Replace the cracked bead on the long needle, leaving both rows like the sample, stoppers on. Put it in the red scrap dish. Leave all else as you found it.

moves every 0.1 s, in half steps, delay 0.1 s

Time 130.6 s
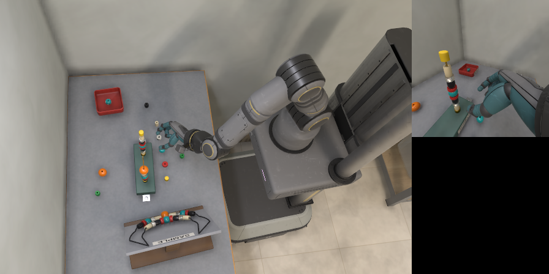C565 R488776372435574484476500597023t513514605i513564605m506537562e565677368

R492552612
R488562589
R485576555
R485580526
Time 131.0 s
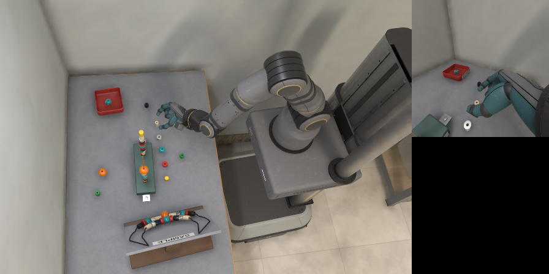C565 R487787394435574484477500597023t513514605i513564605m506537563e554683373

R489570505
R494550499
R498526500
hold
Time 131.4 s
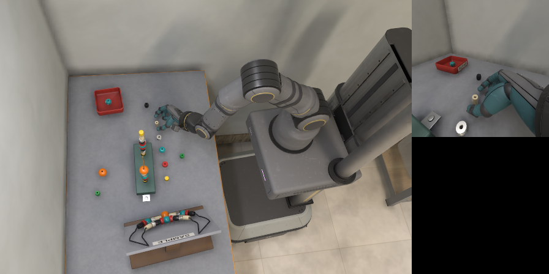C565 R485798395435574484477500597023t513514605i513564605m506537563e546690372

R500502500
R500500500
hold
Rt500503500i500497500
Rt500505500i500495500
R498498500t500505500i500495500
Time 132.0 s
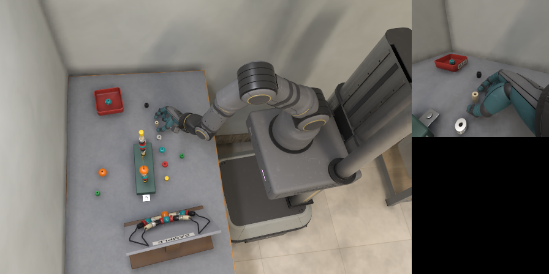C565 R485799396435574484477500597022t513515605i513563605m506537563e545691372

Rt500505500i500495500
Rt500505500i500495500
Ri500495500
Rt500505500i500495500
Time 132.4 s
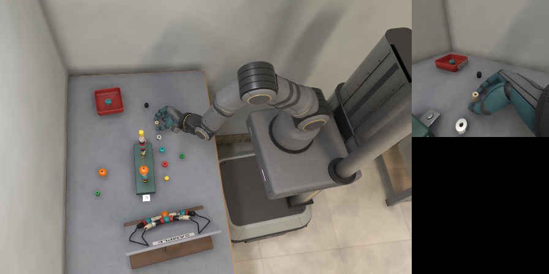C565 R485799395435574484477500597013t513521605i513557605m506537563e545691372

Rt500505500i500495500
Ri500495500
Rt500505500i501494500
Rt500505500i501494500
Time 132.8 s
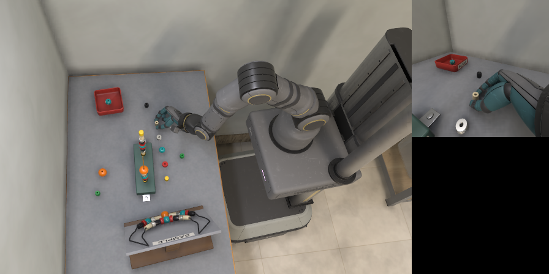C565 R485799395435574484477500597005t513526605i513551606m506537563e545691372

Rt500505500i501494500
Rt500504498i500496498
Rt500508497i501492496m500500498
Rt501511496i502489495m500500497
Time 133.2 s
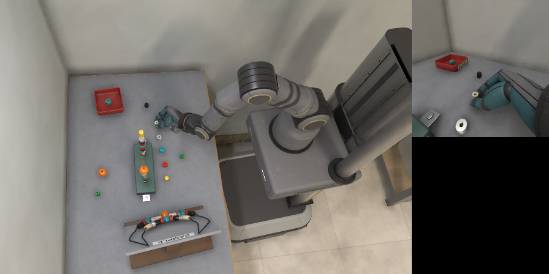C565 R485799395435574484477500597003t513527605i513549606m506537563e545691372

R500488500
R500472500m500500497
R501444496m500500497
R500420488
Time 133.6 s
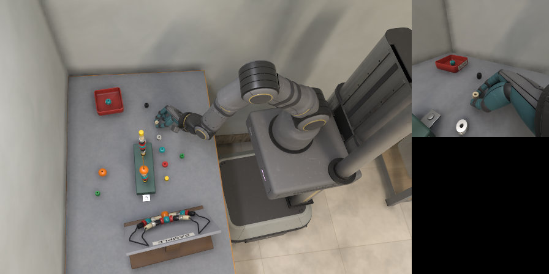C565 R485796395435574484477500597002t513528604i514548605m506537559e548688372

R500404466
R499398441m500500497
R500402423
R497402417
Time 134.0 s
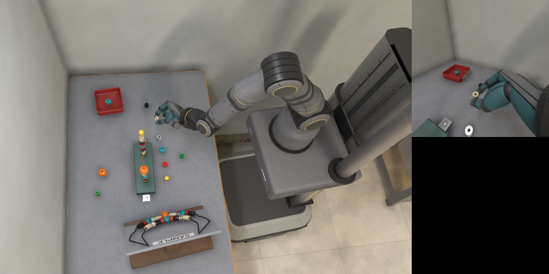C565 R485780389435574485477500597002t513528604i514548605m506537556e563677372

R495404417t502511497m500500498
R492402418
R490400422
R488398424m500501499
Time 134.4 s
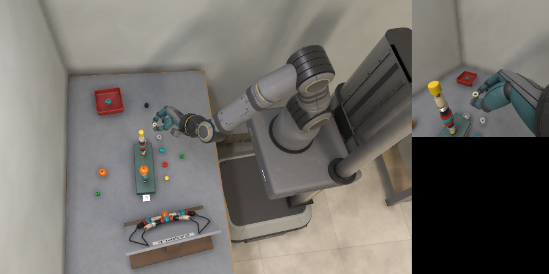C565 R484763374435574485477500597002t513528604i514548605m506537554e575672373

R485396428
R483398427
R482406421
R481422413
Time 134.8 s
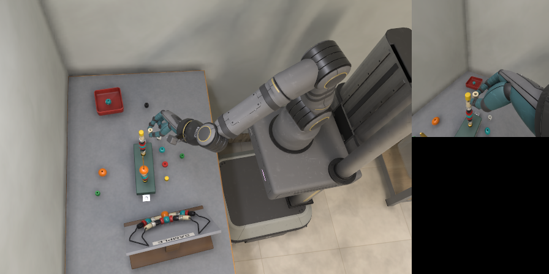C565 R482745361435574485477500597002t514528605i514548605m506538553e580671374

R483452409
R486480418
R491506442
R494518469
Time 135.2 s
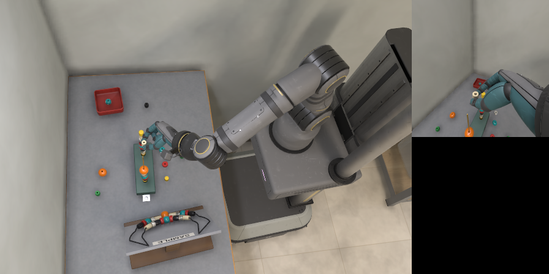C565 R479737346435575485477500597002t514528605i514548605m506538553e576673369

R497518490
hold
hold
hold
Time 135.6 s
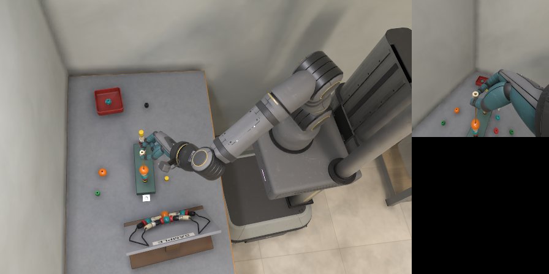C565 R479739343435574485477500597002t514528605i514548605m506538553e574673368

R499508504
R499516504
R499522504
R500522502
R498532502
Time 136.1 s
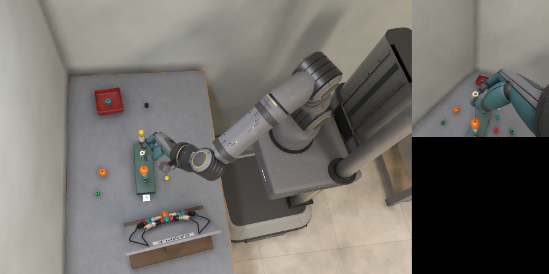C565 R479742343435574485477500597002t514528605i514548605m506538553e573674367

R498546502
R498564502
R500576502
R500584502
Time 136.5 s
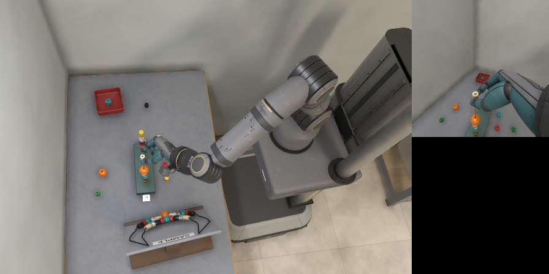C565 R479750343435574485477500597002t514528605i514548605m506538553e570676364

R498582502
R498566502
R500546502
R500524502
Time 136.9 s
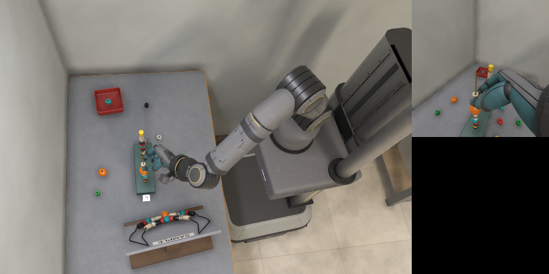C565 R479764343435574485477500597002t514528605i514548605m506538553e565680360

hold
hold
hold
R498502502t501509497i500493498
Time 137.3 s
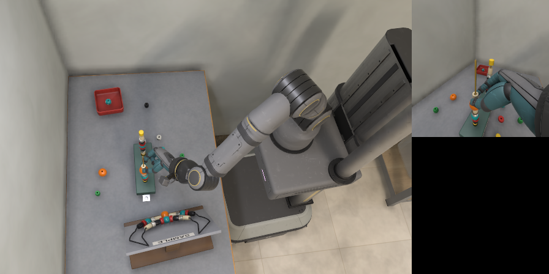C565 R479766343435574484477500597002t514528605i514548605m506538553e564680360

R498504502t500503499i500498499
Rt500499500i500501500
Rt500499500
Rt500498500i500502500
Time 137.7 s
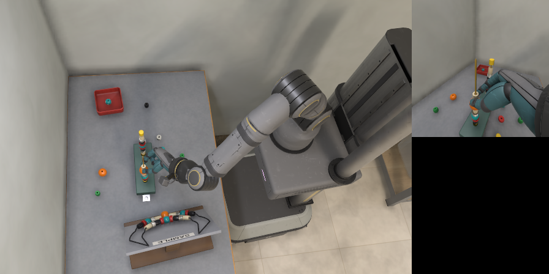C565 R479766343435574484477500597004t514527605i514549605m506538553e564680360

R502500502t500498500i500502500
R510496503t500494500i500506500m500500501
R521492507t499493500i499509500m500501503
R541486513m500500505
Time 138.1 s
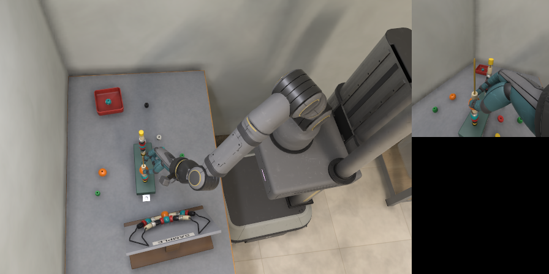C565 R480766343435574485477500597010t514523605i514553605m506538553e564680360

R556484521t499497500m499500505
R551496539m499500505
R537514555m500499504
R516536579m500499503
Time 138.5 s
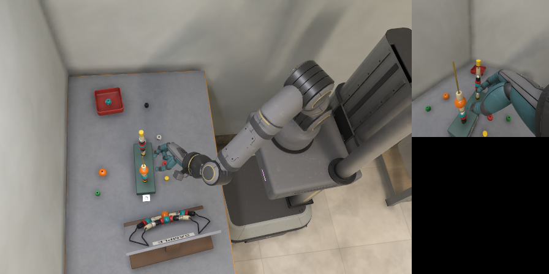C565 R488764348435574484476500597017t513519605i513559605m505538559e570676363

R506548594m500499502
R501556605
R500560607m500500501
R498562607
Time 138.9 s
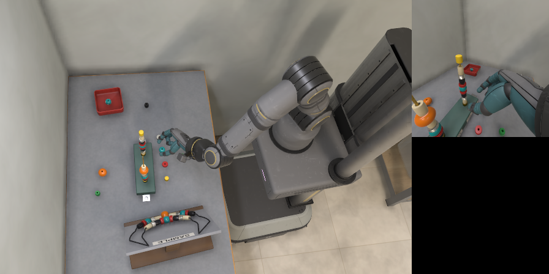C565 R490774366435574484476500597017t513519605i513559605m505537562e568676366

R499564603
R495572586
R492580563
R485582534
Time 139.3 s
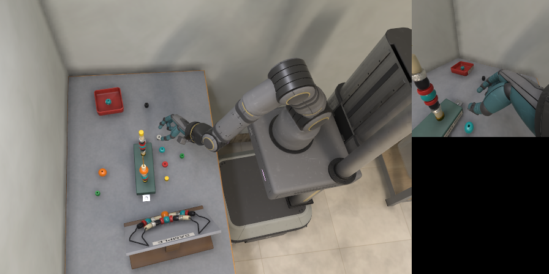C565 R489786382435574484477500597017t513519605i513559605m505537562e558681366

R486578514
R492562503
R496544499
R498522500
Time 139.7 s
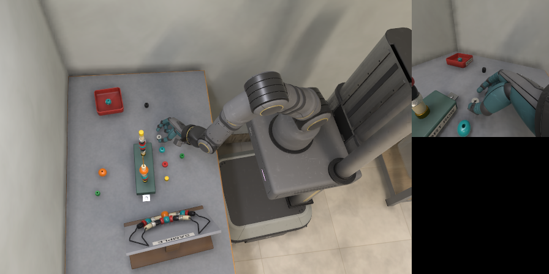C565 R487798384435574485477500597017t513519605i513559605m505537562e549689364

hold
hold
hold
Rt500506500i500495500
hold
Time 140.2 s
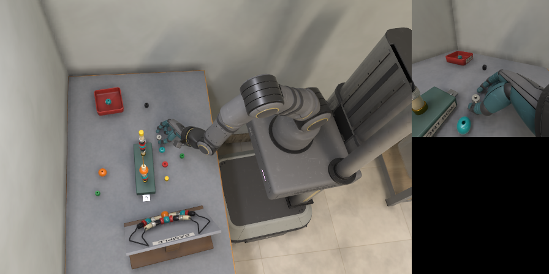C565 R487799383435574484477500597016t513519605i513559605m505537562e547691363

Rt500506500
Rt500505500i500495500
Rt500505500i500495500
Rt500505500i500495500
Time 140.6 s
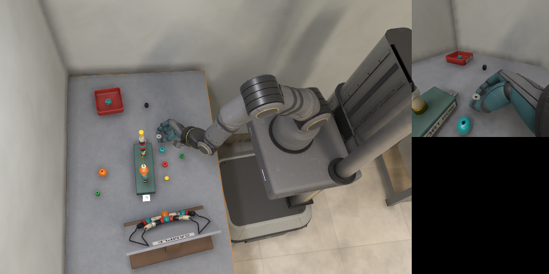C565 R487799383435574484477500597007t513525605i513554605m505537562e547691363

Rt500502500i500498500
Rt500505498i500495498
Rt500509497i501491497m500500497
Rt501512496i502489496
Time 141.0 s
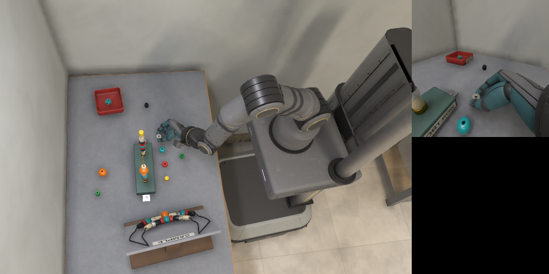C565 R487799383435574484477500597005t513527605i513552605m505537562e547691363

R500492500
R500480500m500500497
R498454498i502489497
R497424494m500500497
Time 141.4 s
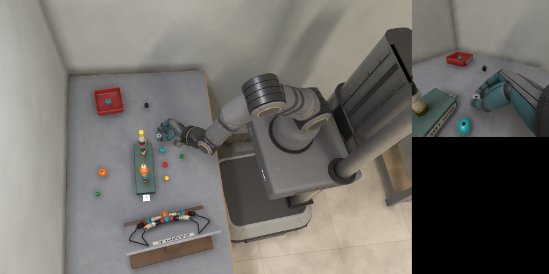C565 R487797383435574485477500597004t513528605i513551605m505537559e548690364

R496398483
R492386465
R490382450m500500498
R486382440
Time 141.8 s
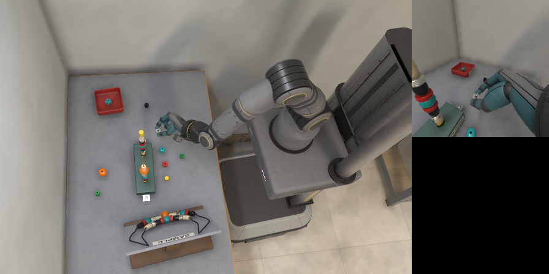C565 R487780380435574484477500597004t513528605i514551606m505537556e560680367

R486382438
R484382435m500500498
R484382435
R484382435
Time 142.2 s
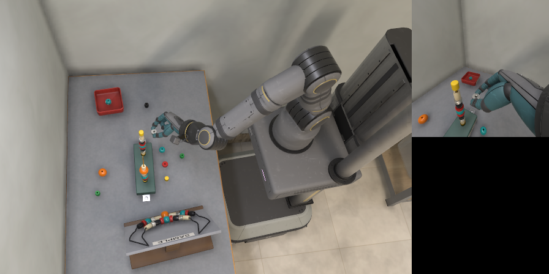C565 R484757367435574484477500597004t513528605i514551606m505537554e576672372

R485390431
R482398421
R481422413
R479454411
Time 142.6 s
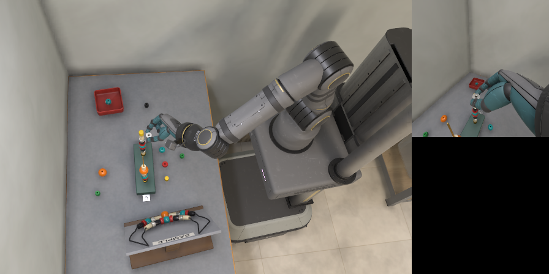C565 R481739354435574484477500597004t513528605i514551606m506537553e579671372

R483488425
R488512452
R493518477
R497514494
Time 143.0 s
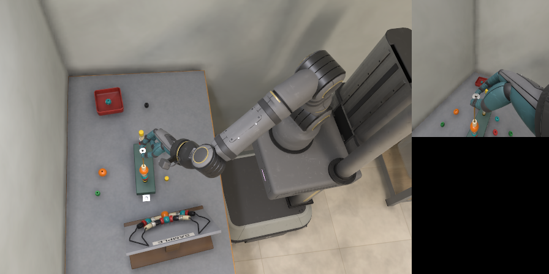C565 R479738343435575485477500597004t513528605i514551606m506537553e575673368

hold
hold
hold
R500508502
R500516500t503511496m500501499
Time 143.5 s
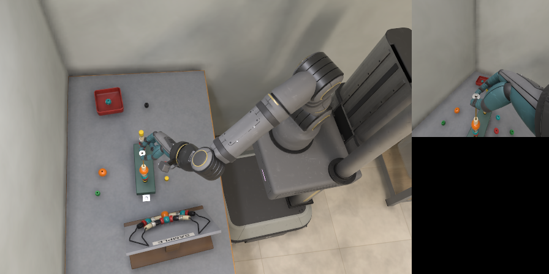C565 R479739343435574485477500597004t513528605i514551606m506537553e575673367

R500522500
R498524500
R500536502
R500552502
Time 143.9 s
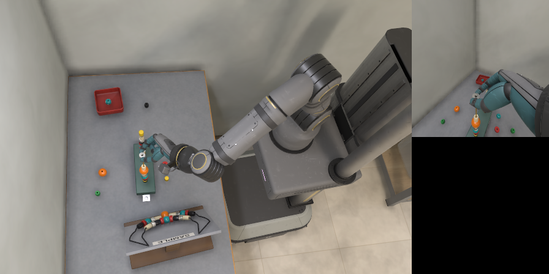C565 R479743343435574484477500597004t514528604i514551606m506538552e574674366

R500572502t500511497i501489496
R498582502
R498574502
R498554502
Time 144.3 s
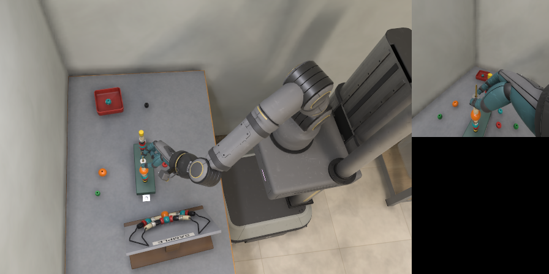C565 R479757343435574485477500597004t514527604i513551605m506538552e568677362

R500528502
hold
hold
hold
